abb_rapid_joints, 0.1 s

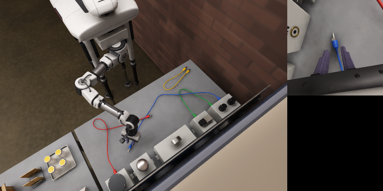R joints 69 103 -98 98 81 -79 87, 773 -252 62, 19 -29 -94, -84 -55 0, 29. Torso joints 621. Base. Camera 1042 -269 1177, -40 22 -89, 55 83 -5
MoveAbsJ [69.2,102.7,-98.2,97.7,81.5,-78.8,87.0], vmax, fine, tool0;
g_MoveTo 28.5;
Set_torso [620.9];
Set_base [0.0,0.0,0.0];

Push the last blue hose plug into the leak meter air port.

MoveAbsJ [69.2,102.4,-98.3,97.4,81.2,-78.6,86.7], vmax, fine, tool0;
